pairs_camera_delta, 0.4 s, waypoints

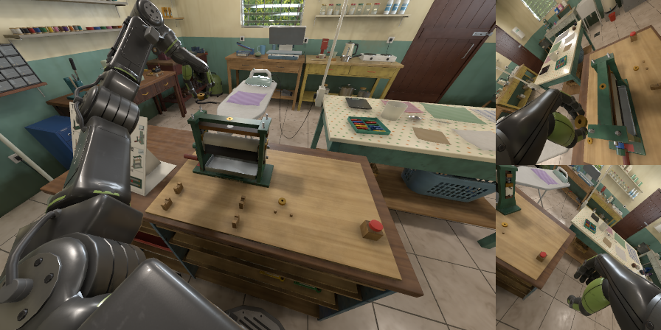R 452 114 149, 0 74 67, 26 -64 72, 34, tips 15 22 125, 21 72 125, 4 71 125, -12 72 121, -27 74 109. L -166 -248 579, -1 75 67, -97 16 -19, 20, tips 14 -29 124, 24 -64 125, 6 -65 125, -10 -43 56, -22 -42 51. Base. Head 30 42. Camera 527, 0 -74 -67

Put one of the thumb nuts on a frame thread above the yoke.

R: position x=-9 y=-5 z=+0 rotation rx=-0.1 ry=+0.2 rz=-0.5 grip=-1 thumb thumb_x=+0 thumb_y=+0 thumb_z=+0 middle middle_x=+0 middle_y=+0 middle_z=+0 little little_x=+0 little_y=+0 little_z=+0 | L: position x=-10 y=+0 z=+4 rotation rx=-0.2 ry=+0.1 rz=-0.4 grip=-15 thumb thumb_x=+1 thumb_y=-8 thumb_z=-2 index index_x=-1 index_y=+7 index_z=-2 middle middle_x=+0 middle_y=+3 middle_z=-1 ring ring_x=+0 ring_y=+0 ring_z=+0 little little_x=+1 little_y=+1 little_z=+0 | base forward=+0 left=+1 turn_left=+0.0 | head pan=+0.1 tilt=+0.0
